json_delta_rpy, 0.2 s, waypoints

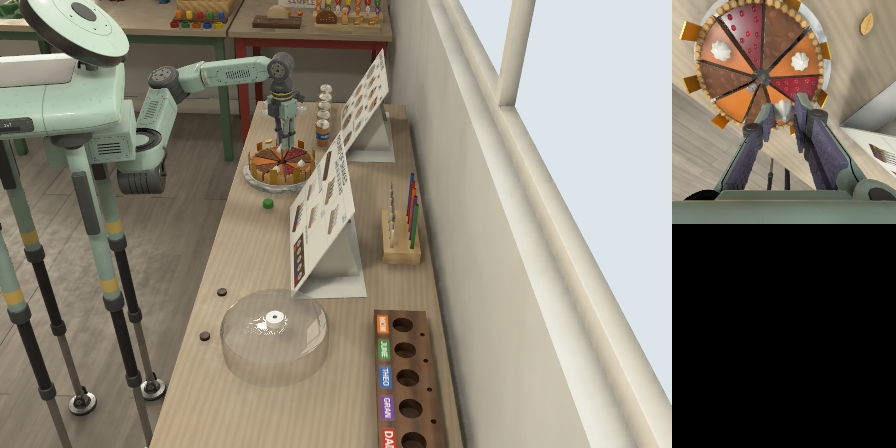R 651 216 147, 1 0 -100, 52 -86 0, 24. Base. Camera 369 -1531 1045, 21 80 -57, 97 -24 2

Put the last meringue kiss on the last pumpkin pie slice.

{"arm": {"position": {"x": -40.9, "y": 39.1, "z": 3.0}, "rotation": {"roll": -0.3, "pitch": 0.4, "yaw": -9.5}, "grip": 0.18}, "base": {"forward": 0.1, "left": 0.0, "turn_left": 0.0}}
